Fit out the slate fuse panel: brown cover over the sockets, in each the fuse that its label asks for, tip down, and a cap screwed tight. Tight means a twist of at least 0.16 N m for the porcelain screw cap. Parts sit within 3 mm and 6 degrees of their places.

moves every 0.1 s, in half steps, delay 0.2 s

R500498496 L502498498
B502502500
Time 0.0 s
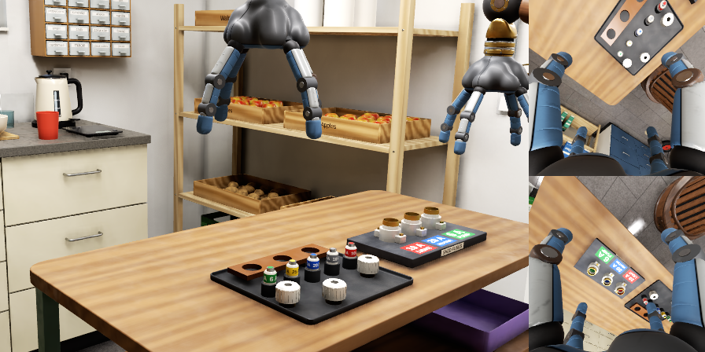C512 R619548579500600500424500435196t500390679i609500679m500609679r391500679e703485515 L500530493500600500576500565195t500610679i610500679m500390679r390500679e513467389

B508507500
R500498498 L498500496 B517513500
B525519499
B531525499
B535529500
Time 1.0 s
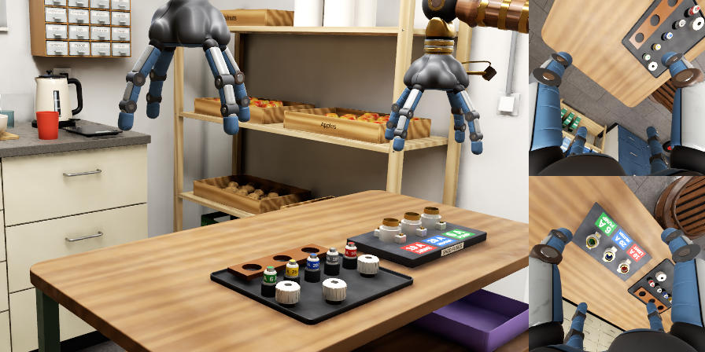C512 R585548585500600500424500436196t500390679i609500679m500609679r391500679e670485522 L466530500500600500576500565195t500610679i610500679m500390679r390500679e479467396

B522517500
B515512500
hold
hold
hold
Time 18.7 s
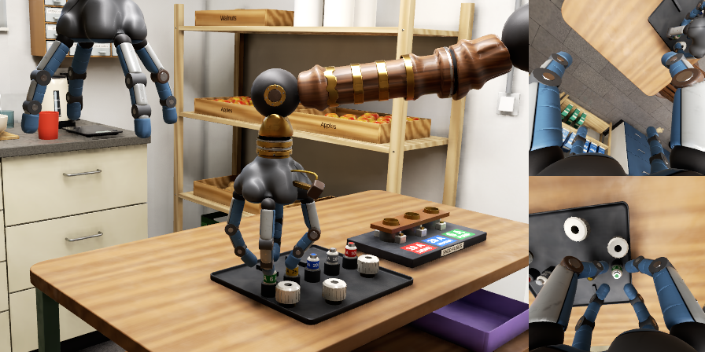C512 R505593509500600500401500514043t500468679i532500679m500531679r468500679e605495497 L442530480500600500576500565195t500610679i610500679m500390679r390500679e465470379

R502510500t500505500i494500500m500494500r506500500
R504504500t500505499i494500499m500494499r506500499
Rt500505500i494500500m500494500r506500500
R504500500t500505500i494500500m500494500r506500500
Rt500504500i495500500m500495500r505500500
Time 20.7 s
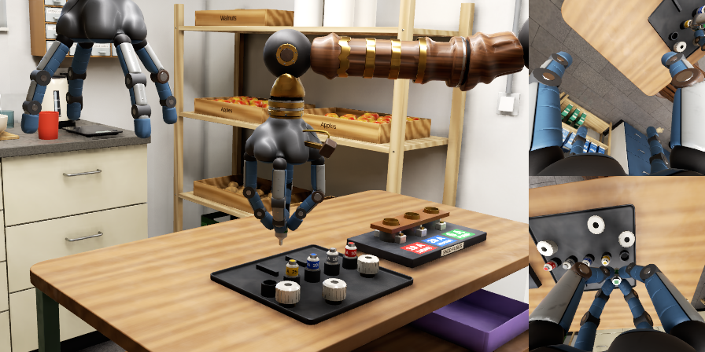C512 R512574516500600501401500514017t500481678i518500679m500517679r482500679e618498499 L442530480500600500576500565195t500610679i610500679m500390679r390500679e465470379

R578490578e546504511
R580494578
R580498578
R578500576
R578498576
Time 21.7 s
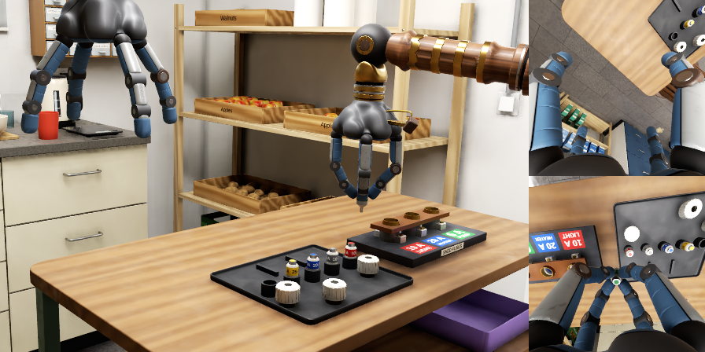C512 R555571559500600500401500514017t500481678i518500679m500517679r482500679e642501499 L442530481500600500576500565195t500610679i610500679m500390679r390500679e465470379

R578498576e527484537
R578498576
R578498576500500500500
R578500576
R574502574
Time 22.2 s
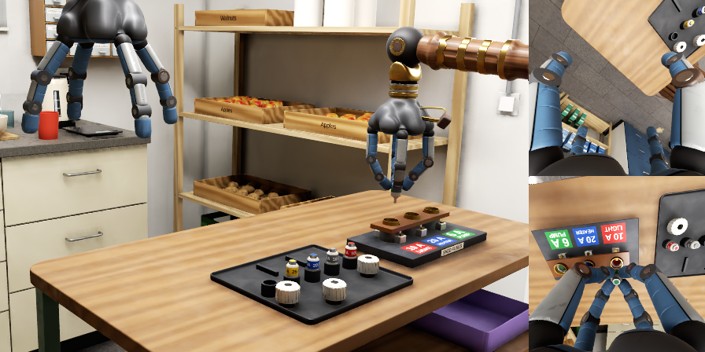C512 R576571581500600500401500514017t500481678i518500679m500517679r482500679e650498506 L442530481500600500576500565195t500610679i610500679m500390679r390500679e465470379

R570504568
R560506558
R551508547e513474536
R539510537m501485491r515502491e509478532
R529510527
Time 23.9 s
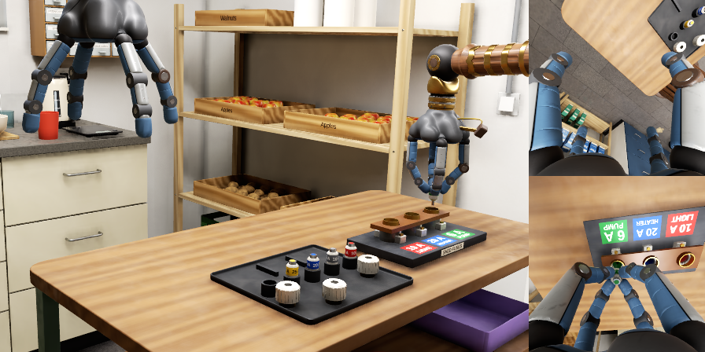C512 R600579606500600500401500514017t500481678i518500679m500517679r482500678e655490518 L442529481500600500576500565195t500610679i610500679m500390679r390500679e465470379

hold
hold
R500510498
R500524498
R500528498
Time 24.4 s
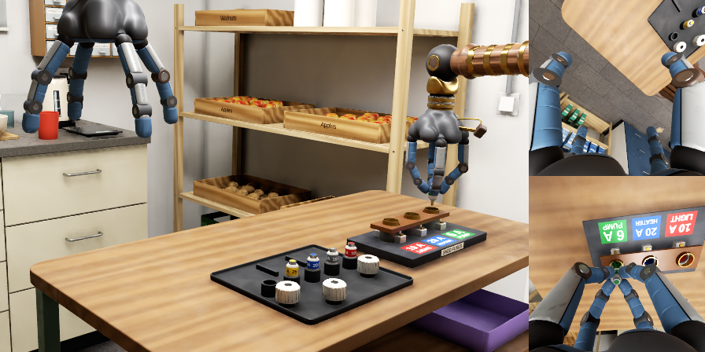C512 R600580606500600500401500514017t500481678i518500679m500517679r482500678e655490518 L442529481500600500576500565195t500610679i610500679m500390679r390500679e465470379

R502524498
R502518498
R500512496
R500508498
R502508498
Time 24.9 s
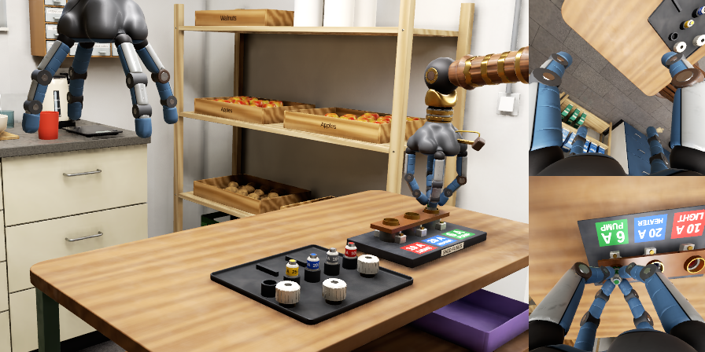C512 R599587606500600500401500514017t500481678i518500679m500517679r482500678e652490519 L442530481500600500576500565195t500610679i610500679m500390679r390500679e465470379

R502506496
hold
hold
Rt500504498i492500496m500492496r508500496
R502500498500498500500t500501500i499500500m500499500r501500500
Rt500499500i501500500m500501500r499500500
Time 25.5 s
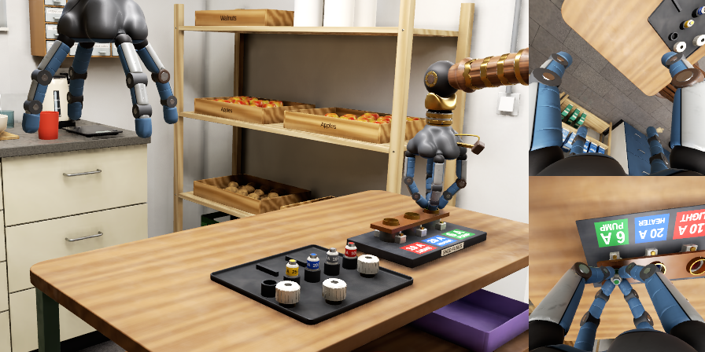C512 R600588606500600500401500514017t500481678i518500679m500517679r482500679e652490519 L442530481500600500576500565195t500610679i610500679m500390679r390500679e465470379

R500500498500498500500t500498500i502500500m500502500r498500500
Rt500498499i503500500m500502499r498500499
R502496496500498500500t500497499i504500500m500503499r498500499
R502470496t500491500i512501500m500510500r490500499
R500446496t500486501i515500500m500515500r486500500
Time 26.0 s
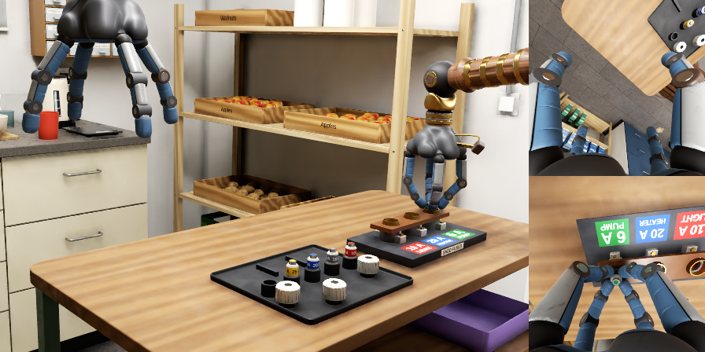C512 R599588606500600500401500512023t500478678i521499679m500520678r479500678e652490519 L442530481500600500576500565195t500610679i610500679m500390679r390500679e465470379

R492446488t500489501m500514501r487500501
R481462475i508500501
R463474459
R448482445t500499500e488512482
R434490428e483516476
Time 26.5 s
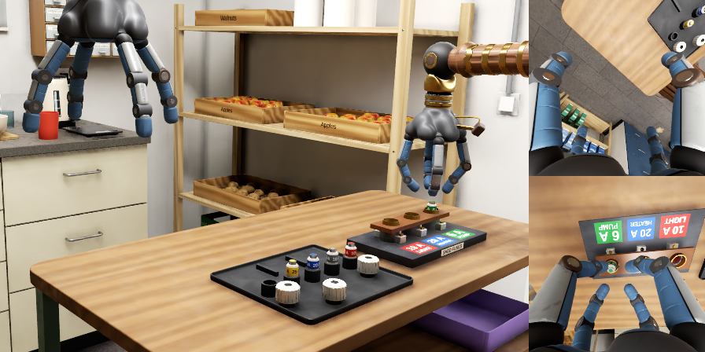C512 R596577602500600500401500512051t500465679i535500679m500535679r465500679e654492516 L442529481500600500576500565195t500610679i610500679m500390679r390500679e465470379

R428492422e477518471
R426494418e473518471
R426496418e473516475
R428498418e471512477
R426500418e469510481
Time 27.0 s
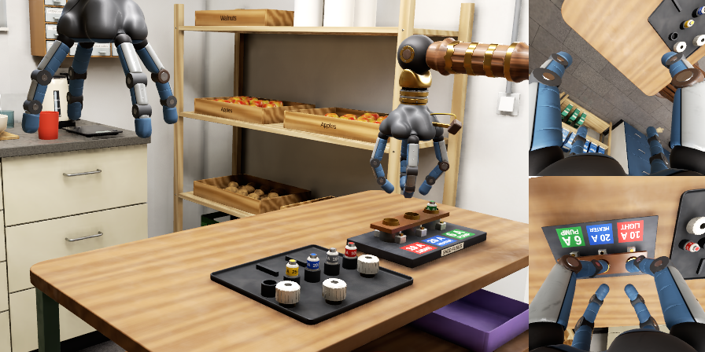C512 R575574580500600500401500512052t500464679i535500679m500536679r465500679e649499505 L442530481500600500576500565195t500610679i610500679m500390679r390500679e465470379

R428500420e468508485
R428498420e468506487
R428498420e466502491
R426500418e466502493
R428504420e464500497
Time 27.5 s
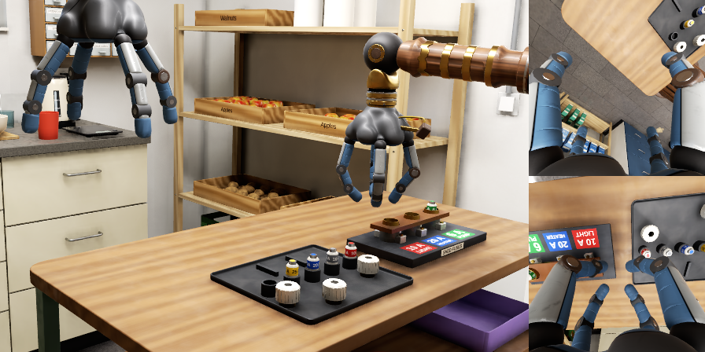C512 R554574558500600500401500512052t500464679i535500679m500536679r465500679e641501499 L442530481500600500576500565195t500610679i610500679m500390679r390500679e465470379

R430506422e462496501
R432508426e462494505
R438512430
R448516441
R457520451
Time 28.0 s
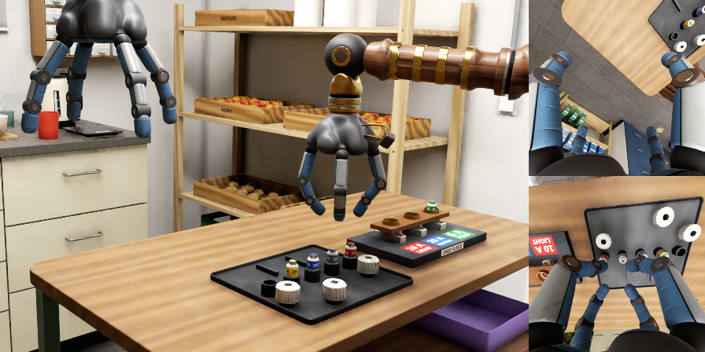C512 R534577537501600500401501512052t500464679i535500679m500536679r465500679e631501497 L442530481500600500576500565195t500610679i610500679m500390679r390500679e465470379

R469524463
R479530473
R488530486
R498528494
R502524498500502502500
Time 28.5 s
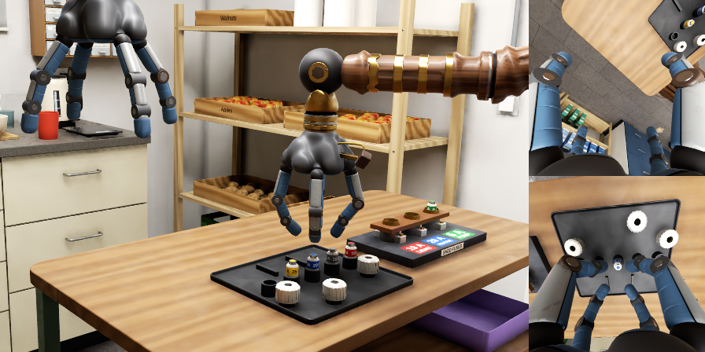C512 R525585527501600500401501512052t500464679i536500679m500536679r465500679e624500497 L442530480500600500576500565195t500610679i610500679m500390679r390500679e465470379

R504520498500504500500
R504512500
hold
hold
hold
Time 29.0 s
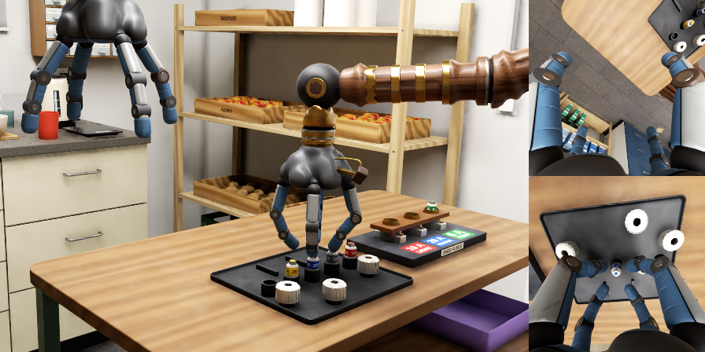C512 R525589527501600500401501514052t500464679i536500679m500536679r465500679e623500497 L442530481500600500576500565195t500610679i610500679m500390679r390500679e465470379

hold
hold
R506498500
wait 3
R504512502t500505500i495500500m500494500r505500500
R504524502
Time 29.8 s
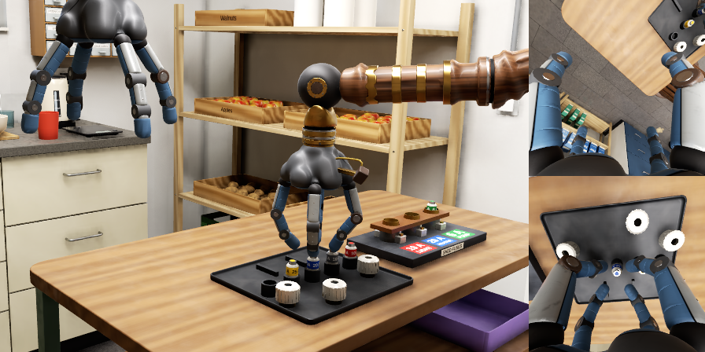C512 R525589527501600500401501514052t500464679i536500679m500536679r465500679e624501496 L442530481500600500576500565195t500610679i610500679m500390679r390500679e465470379

R502524502i495500500r506500500
R502520500t500505500i494500500m500494500r506500500
R504516500i495500500m500494500r506500500
R504512500t500504500i494500500m500494500r506500500
R504506498t500505500i494500499m500494499r506500499
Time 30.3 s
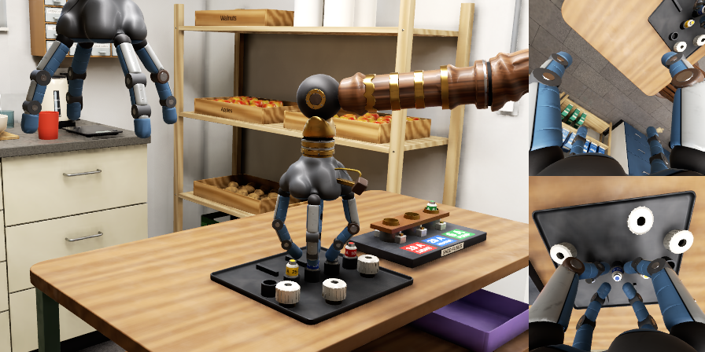C512 R525595528501600500401501514039t500471679i529500679m500529679r471500679e622500497 L442530481500600500576500565195t500610679i610500679m500390679r390500679e465470379

Ri494500499m500494499r506500499
Rt500505500i494500500m500494500r506500500
R502498500t500505500m500495500
Rt500505500i496500500m500495500r505500500
Rt500505500i494500500m500494500r506500500
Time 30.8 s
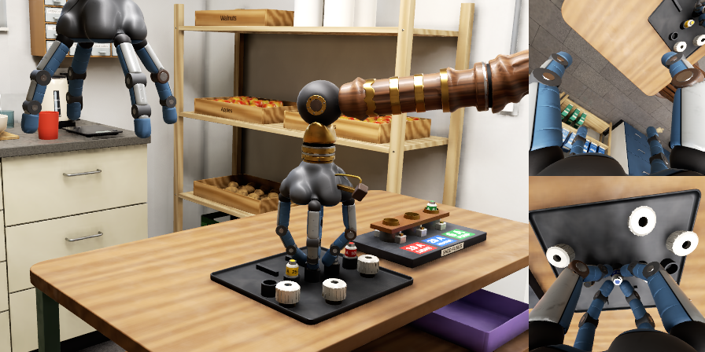C512 R525597528501600500401501514023t500477679i521500679m500520679r480500679e622500497 L442530480500600500576500565195t500610679i610500679m500390679r390500679e465470379

Rt500501499i497500498m500497498r503500498
Rt500504497i491500495m500491495r509500495
R504496500t500508495i486500491m500486491r514500491
R504480500t500510494i485501491m500485491r515501491
R504458500t500509495e508498510
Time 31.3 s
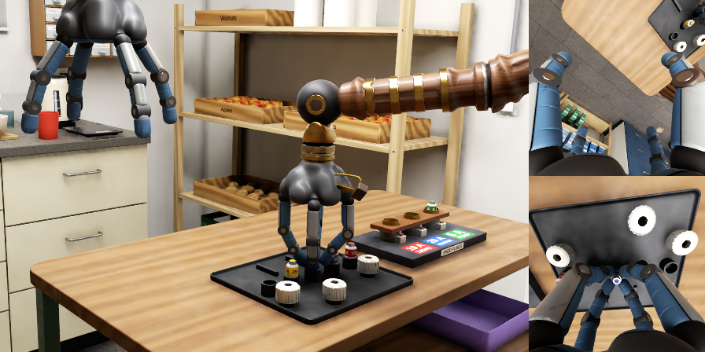C512 R525596528501600500401501514018t500480679i519500679m500518679r482500679e622500497 L442530480500600500576500565195t500610679i610500679m500390679r390500679e465470379

R504438498m501486492e510496510
R504426500i486500493e508496510
R512432508500500500500e508496510
R521444519
R535458535
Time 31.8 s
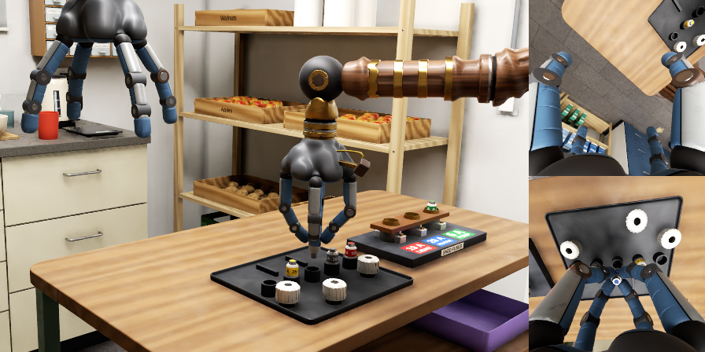C512 R526582528500600500401500514017t500481678i519500678m500517678r482500678e626501497 L442530480500600500576500565195t500610679i610500679m500390679r390500679e465470379

R551468551
R562476564
R568482570
R572488574e531496519
R572492574
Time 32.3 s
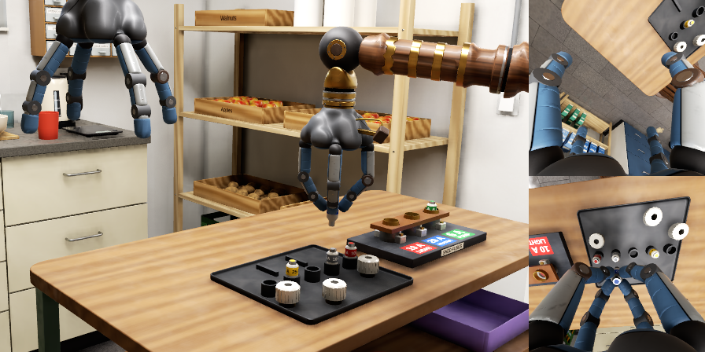C512 R538572541500600500401500514017t500481678i519500679m500517678r483500678e634502497 L442530481500600500576500565195t500610679i610500679m500390679r390500679e465470379

R574494574
R572496574
R572498574
R572500574
R572502574e525482535
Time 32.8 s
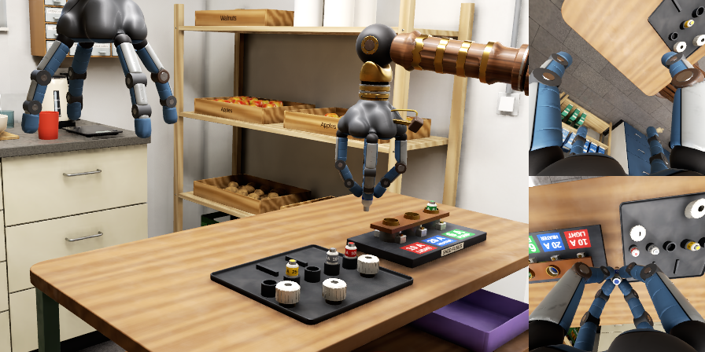C512 R555571560500600500401500514017t500481678i519500679m500517678r483500678e641501499 L442530481500600500576500565195t500610679i610500679m500390679r390500679e465470379

R570502572e525480539
R566502568
R560504560
R551506551
R543508541
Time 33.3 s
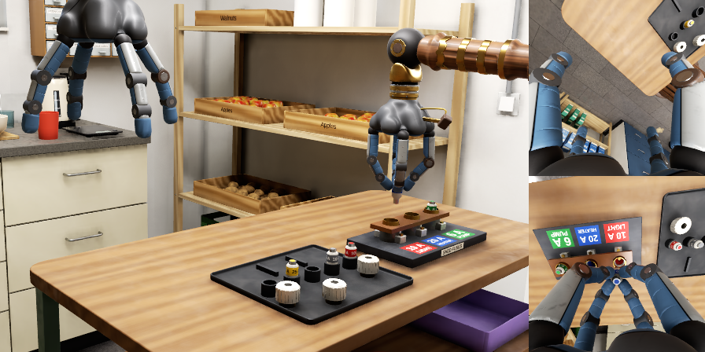C512 R574572580500600500401500514017t500481678i519500679m500517678r483500678e648498506 L442530481500600500576500565195t500610679i610500679m500390679r390500679e465470379

R531510531
R523512521
R514514510
R506514504
R502514500
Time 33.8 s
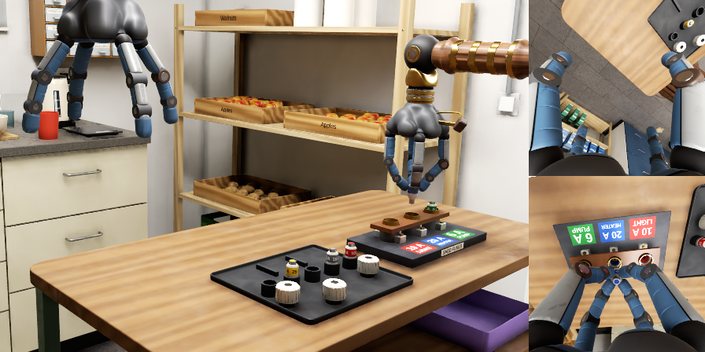C512 R585575592500600500401500514017t500481678i519500679m500517678r483500678e651495511 L442530481500600500576500565195t500610679i610500679m500390679r390500679e465470379

R502514498
hold
hold
hold
hold
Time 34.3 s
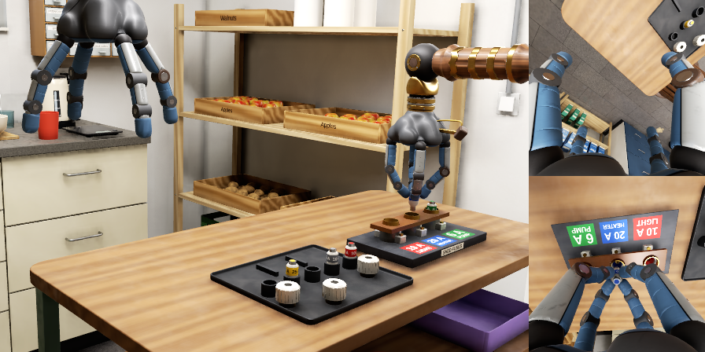C512 R585579592500600500401500514017t500481678i519500679m500517678r483500678e650495511 L442530481500600500576500565195t500610679i610500679m500390679r390500679e465470379

hold
hold
R500498496
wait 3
R500512498
R498524498
